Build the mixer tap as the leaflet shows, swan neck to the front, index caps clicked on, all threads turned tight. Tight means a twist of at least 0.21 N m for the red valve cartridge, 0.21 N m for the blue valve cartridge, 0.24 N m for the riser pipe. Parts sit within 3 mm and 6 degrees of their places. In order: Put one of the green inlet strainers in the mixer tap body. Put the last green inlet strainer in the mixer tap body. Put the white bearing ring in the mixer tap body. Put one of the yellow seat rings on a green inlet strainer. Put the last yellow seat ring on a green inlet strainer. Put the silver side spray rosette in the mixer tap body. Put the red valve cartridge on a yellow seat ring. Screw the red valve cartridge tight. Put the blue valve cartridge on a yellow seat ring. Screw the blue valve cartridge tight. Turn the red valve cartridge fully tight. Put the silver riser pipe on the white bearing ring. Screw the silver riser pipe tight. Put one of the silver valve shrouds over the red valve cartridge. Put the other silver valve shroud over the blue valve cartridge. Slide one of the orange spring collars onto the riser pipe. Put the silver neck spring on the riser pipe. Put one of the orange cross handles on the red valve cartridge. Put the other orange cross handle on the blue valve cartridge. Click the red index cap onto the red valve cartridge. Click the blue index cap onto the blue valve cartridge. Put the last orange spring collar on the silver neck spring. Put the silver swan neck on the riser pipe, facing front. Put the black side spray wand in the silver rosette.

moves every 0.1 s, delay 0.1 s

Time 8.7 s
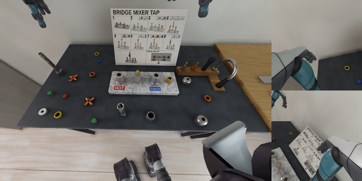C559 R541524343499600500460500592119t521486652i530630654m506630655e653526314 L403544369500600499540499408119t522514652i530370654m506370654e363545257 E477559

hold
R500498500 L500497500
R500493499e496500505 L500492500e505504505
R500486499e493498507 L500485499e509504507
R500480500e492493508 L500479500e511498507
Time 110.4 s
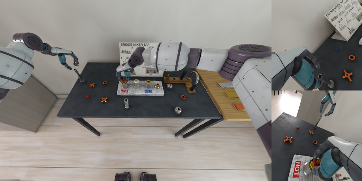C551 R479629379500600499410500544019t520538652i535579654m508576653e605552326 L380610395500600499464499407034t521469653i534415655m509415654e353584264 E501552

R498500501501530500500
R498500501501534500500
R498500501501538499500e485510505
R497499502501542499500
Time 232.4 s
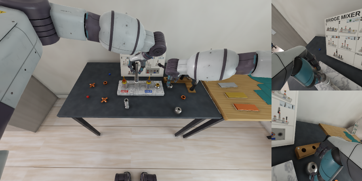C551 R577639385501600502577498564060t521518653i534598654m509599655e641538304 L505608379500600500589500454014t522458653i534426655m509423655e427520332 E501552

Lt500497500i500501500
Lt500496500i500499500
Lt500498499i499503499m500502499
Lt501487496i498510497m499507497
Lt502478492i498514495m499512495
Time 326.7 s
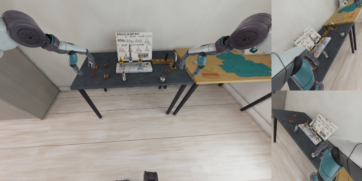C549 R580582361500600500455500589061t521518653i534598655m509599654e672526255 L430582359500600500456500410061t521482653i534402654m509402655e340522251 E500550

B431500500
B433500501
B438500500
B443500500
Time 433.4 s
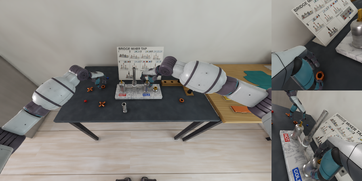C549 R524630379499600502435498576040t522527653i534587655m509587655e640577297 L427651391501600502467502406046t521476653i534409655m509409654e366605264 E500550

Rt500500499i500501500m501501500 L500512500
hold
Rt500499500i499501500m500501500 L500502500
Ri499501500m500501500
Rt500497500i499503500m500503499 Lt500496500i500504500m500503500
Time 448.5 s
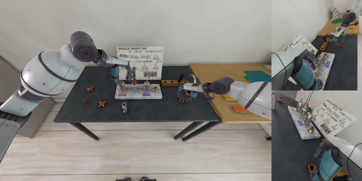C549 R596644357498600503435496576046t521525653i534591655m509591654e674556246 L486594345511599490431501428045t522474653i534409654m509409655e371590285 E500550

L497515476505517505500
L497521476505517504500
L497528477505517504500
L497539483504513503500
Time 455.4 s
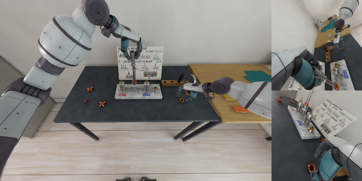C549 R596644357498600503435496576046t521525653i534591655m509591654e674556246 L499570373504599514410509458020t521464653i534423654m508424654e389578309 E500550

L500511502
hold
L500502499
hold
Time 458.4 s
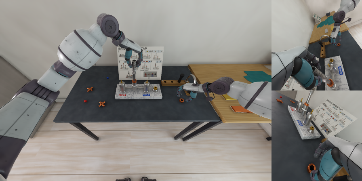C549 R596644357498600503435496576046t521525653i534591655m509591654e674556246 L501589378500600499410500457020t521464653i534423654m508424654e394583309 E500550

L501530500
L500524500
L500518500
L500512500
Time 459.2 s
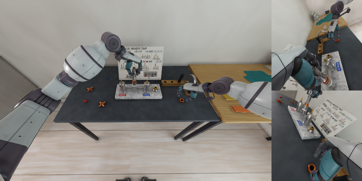C549 R596644357498600503435496576046t521525653i534591655m509591654e674556246 L500605378500600499410500457021t521465653i534423654m508424654e393591305 E500550

Lt500501500i500499500m500499500
Li500499500m500499500
Lt500503500i500496500m500497500
Lt500507500i500492500m500491500
Li500492500m500491500
Lt500503500
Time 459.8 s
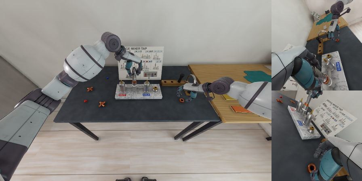C549 R596644357498600503435496576046t521525653i534591655m509591654e674556246 L500605378500600499410500457030t521469653i534418655m508420654e393591304 E500550

hold
hold
hold
L500496500
L500491500
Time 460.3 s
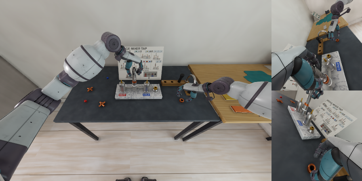C549 R596644357498600503435496576046t521525653i534591655m509591654e674556246 L500605378500600499410500457039t521472653i534413655m508413655e393591304 E500550

L500483500
L500475500
L500466500
L500462500m501500500
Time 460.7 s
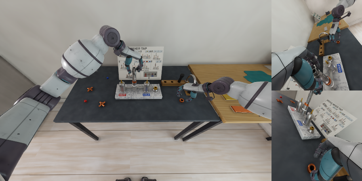C549 R596644357498600503435496576046t521525653i534591655m509591654e674556246 L501597378500600500410500457039t521472653i534413655m508413655e394588306 E500550

L500464500
L500470499
L500479500e501486506
L500487500
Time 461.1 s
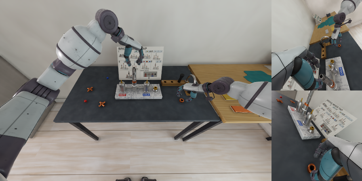C549 R596644357498600503435496576046t521525653i534591655m509591654e674556246 L500583378500600500410500457039t521472653i534413655m509413655e395581311 E500550

L500495500
hold
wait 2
Lt500501500i499498501
Lt500509502i497487503m498511493
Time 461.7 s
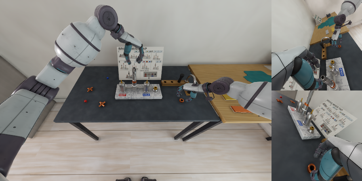C549 R596644358498600503435496576046t521525653i534591655m509591654e674556246 L500581378500600499410500457039t521472653i534413655m509413655e395579312 E500550

Lt500524502i494473502m498527473
Lt501532500i493469499m499528455
Lt501531497i491474496m498519450
Lt501521496i493483496m501508466
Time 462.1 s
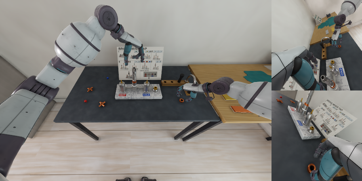C549 R596644358498600503435496576046t521525653i534591655m509591654e674556246 L500581378500600499410500457065t521498655i528384656m507442619e395579312 E500550

Li495490497m501503487
Lm501501494
Lt500502500
hold
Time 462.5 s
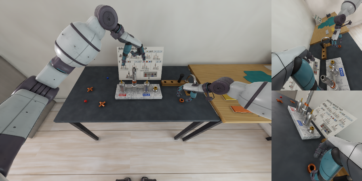C549 R596644358498600503435496576046t521525653i534591655m509591654e674556246 L500581378500600499410500457085t522513652i522371653m508446594e395579312 E500550

hold
hold
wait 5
L500495500
L498492500
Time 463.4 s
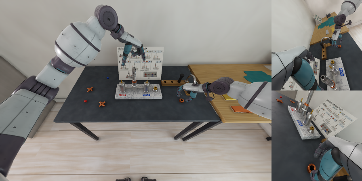C549 R596644358498600503435496576046t521525653i534591655m509591654e674556246 L500581378500600499410500457086t522514652i521370653m508446593e395579312 E500550

L489492501
L478497501500501500500t500494502i500508502
L467508502t500490501i500512502
L459520503500501500500t500488501i500514501
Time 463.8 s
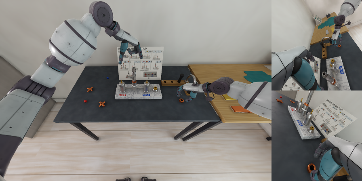C549 R596644358497600503435496576046t521525653i534591655m509591654e674556246 L496578378500600500410500457084t522513652i521372653m508446593e392578311 E500550

L455527503500501500500t500488500i500512500
L455527503500502499500t499489500i500510500
L455527503t500489500i500510500
L455528503500501500500t500489500i500511500
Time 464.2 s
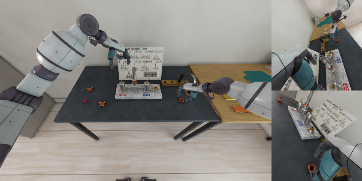C549 R596644358498600503435496576046t521525653i534591655m509591654e674556246 L476589379501600500409501460058t521496653i521390654m508446593e381583300 E500550

L454528503500501500500t500489500i500511500
L454527503500501500500t500489500i500511500e476503475
L454527503500501500500t500490500i501511500e478501476
L454527503500502500500t500491500i501511500e481502477
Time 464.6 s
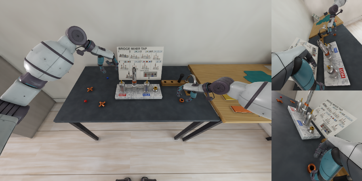C549 R596644357498600503435496576046t521525653i534591655m509591654e674556246 L456601380501600500408501461038t522483653i522404655m508446593e371585288 E500550

L454527503t500491500i500505500e483502478
L455528503499501500500t500491500i500504500e485502479
L455527503500501500500t500500499i500503500
L454527504500501500500t500497499i501508499m500500497
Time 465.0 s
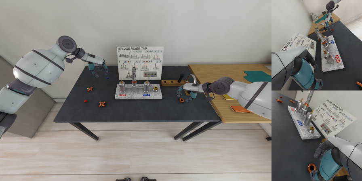C549 R596644358498600503435496576046t521525653i534591655m509591654e674556246 L437612381502600500407502463023t521472653i522412655m508446593e363586278 E500550

L455528503500501500500t500499500i500501500m500500501
L455527503500501500500t500499500i499500500m500500501
L455527503500501500500t500496500i500502500m500499500
L455528503500501500500t500499500i500499500m500499501
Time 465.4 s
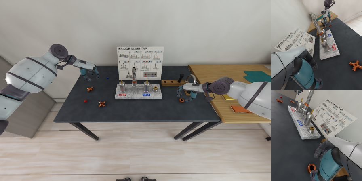C549 R596644358498600503435496576046t521525653i534591655m509591654e674556246 L417624382503600500407503465021t522472653i522414654m508446593e359588271 E500550

L460532503t500498500i500502500m500499500
L466534503500501501500t500500501i500498500m500500501
L478534502500501501500e501505497
L488530501e501505498
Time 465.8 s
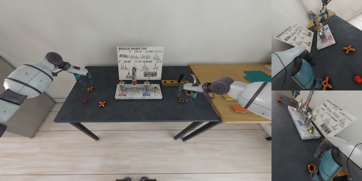C549 R596644358498600503435496576046t521525653i534591655m509591654e674556246 L401638382504600500406503466020t522470653i523415654m508445592e358590268 E500550

L495522500
L498514500
L500506500
hold
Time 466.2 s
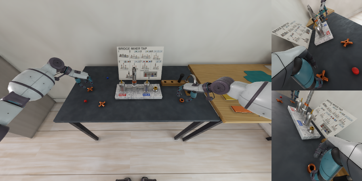C549 R596644357498600503435496576046t521525653i534591655m509591654e674556246 L399646382503600500406503466020t522470654i523414654m509445593e359592267 E500550

hold
hold
L500504500500501500500
L500509500
L500516500
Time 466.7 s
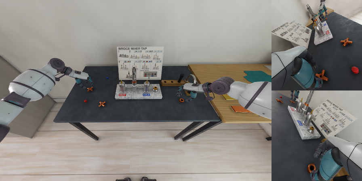C549 R596644357498600503435496576046t521525653i534591655m509591654e674556246 L399647382503600500406503467020t522470654i523414654m509445593e359592267 E500550

L500519500
L500516500
L500511500
hold
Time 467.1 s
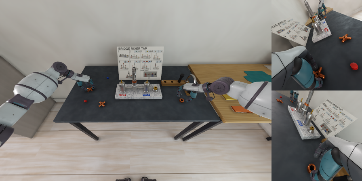C549 R596644357498600503435496576046t521525653i534591655m509591654e674556246 L399654382503600500406503467020t522470654i523414654m509445593e361595267 E500550

hold
L500502500t500495499i500502500
Lt500493499i500503500
hold
Lt500495500i500503500
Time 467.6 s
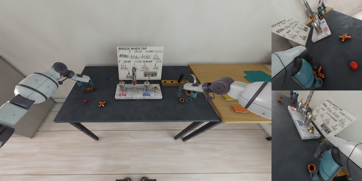C549 R596644357498600503435496576046t521525653i534591655m509591654e674556246 L399654382503600500406503467017t521468653i523416654m509445593e361595267 E500550

Li500503500
Lt500497500i500503500
Lt500495500i500503501
Lt500495500i500504501
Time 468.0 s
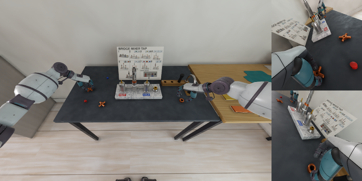C549 R596644357498600503435496576046t521525653i534591655m509591654e674556246 L399654382503600500406503467012t521464653i523419654m509445593e361595267 E500550

Lt500495500i501505500
Lt500498499i500503499
Lt500494498i501507498m500500499
Lt501489497i502510497m500501496
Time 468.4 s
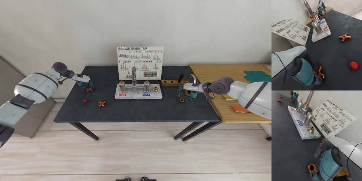C549 R596644357498600503435496576046t521525653i534591655m509591654e674556246 L399654382503600500406503467009t521462654i523421655m509445593e361595267 E500550

Lt501486496i502512496
Lm500500496
Li501510497m500500496
Lm500500496
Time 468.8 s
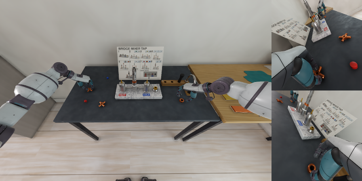C549 R596644357498600503435496576046t521525653i534591655m509591654e674556246 L399654382503600500406502467006t521461653i524423654m509446589e361595267 E500550

Lm500500496
hold
Lt502488497i502511497m500500496
L501499500
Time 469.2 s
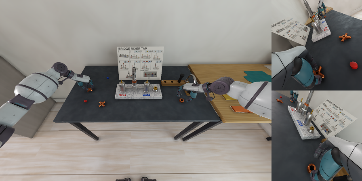C549 R596644357498600503435496576046t521525653i534591655m509591654e674556246 L399654382503600500406503467006t521461653i523423655m509446584e361595267 E500550

L501494500m500500496
L501485500
L503474500m500499498
L512467499500498500500
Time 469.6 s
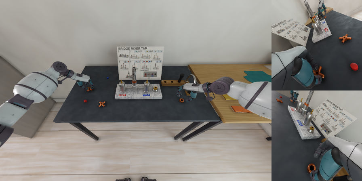C549 R596644357498600503435496576046t521525653i534591655m509591654e674556246 L399653382503600500406503467006t521461653i524422655m509446580e361594267 E500550

L524463498500495500500e492488497
L535465496500493500500
L544471495500492500500
L549477495500491499500
